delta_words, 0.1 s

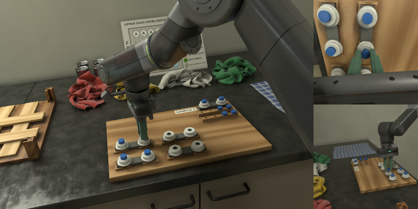R -79 449 656, 0 100 0, -33 0 95, 17. Base. Camera 1375, -4 48 88, 100 8 0

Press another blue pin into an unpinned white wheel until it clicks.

R down 8 close 17 B500500500
